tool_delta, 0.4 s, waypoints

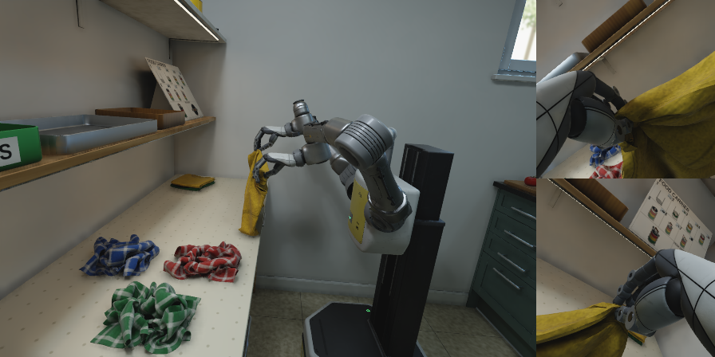R -26 225 1321, -48 87 11, -85 -49 19, 0, tips 18 47 133, 27 62 135, 8 56 138, -11 52 131. L -5 292 1054, -49 87 5, 87 49 -9, 0, tips 21 -62 128, 25 -78 135, 6 -58 138, -11 -61 131. Base. Camera 1313, 2 26 97, 100 -7 0

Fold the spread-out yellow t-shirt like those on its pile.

R511535547501501498500t504532483i494481491m498484490 L495470540499501502501t501481488i498520495m500518491 B500500500
